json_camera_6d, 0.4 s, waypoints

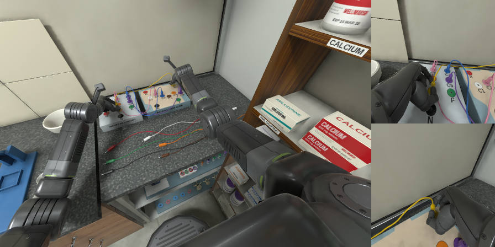R -78 -247 842, -54 31 79, 42 -71 57, 2, tips 20 33 106, 18 57 108, 7 45 63, -10 43 56, -22 42 51. L -329 -85 692, 45 12 89, 70 57 -43, 2, tips 16 -34 106, 18 -58 108, 6 -45 63, -10 -43 56, -22 -42 51. Base. Camera 531, 1 -66 -75
{"right": {"position": [-0.078, -0.247, 0.842], "rotation": [-0.729, -0.638, -0.248, 0.424, -0.706, 0.567], "gripper": 0.002, "thumb": [0.020, 0.033, 0.106], "index": [0.018, 0.057, 0.108], "middle": [0.007, 0.045, 0.063], "ring": [-0.010, 0.043, 0.056], "little": [-0.022, 0.042, 0.051]}, "left": {"position": [-0.329, -0.085, 0.692], "rotation": [0.554, -0.815, -0.171, 0.704, 0.568, -0.427], "gripper": 0.002, "thumb": [0.016, -0.034, 0.106], "index": [0.018, -0.058, 0.108], "middle": [0.006, -0.045, 0.063], "ring": [-0.010, -0.043, 0.056], "little": [-0.022, -0.042, 0.051]}, "base": [0.000, 0.000, 0.000]}

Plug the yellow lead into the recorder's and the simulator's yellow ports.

{"right": {"position": [-0.077, -0.244, 0.845], "rotation": [-0.729, -0.637, -0.249, 0.423, -0.706, 0.568], "gripper": 0.000, "thumb": [0.020, 0.041, 0.102], "index": [0.021, 0.049, 0.103], "middle": [0.007, 0.044, 0.064], "ring": [-0.010, 0.043, 0.056], "little": [-0.022, 0.042, 0.051]}, "left": {"position": [-0.329, -0.083, 0.694], "rotation": [0.552, -0.817, -0.168, 0.704, 0.565, -0.431], "gripper": 0.000, "thumb": [0.016, -0.038, 0.103], "index": [0.019, -0.053, 0.106], "middle": [0.006, -0.045, 0.063], "ring": [-0.011, -0.043, 0.056], "little": [-0.021, -0.041, 0.051]}, "base": [0.000, 0.000, 0.000]}
